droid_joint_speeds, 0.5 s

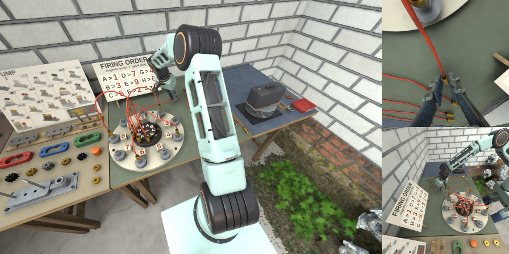R joints 10 46 18 77 -37 50 -110, 690 -63 49, 25 -25 -94, 72 69 0, 16. Torso joints 307. Base. Camera -9 105 589, 60 -25 -76, -38 -92 0

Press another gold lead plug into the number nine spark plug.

[-0.06, 0.24, 0.28, -0.78, 0.58, 0.94, -0.03, 1.00, 0.000, 0.000, 0.000, 0.000]
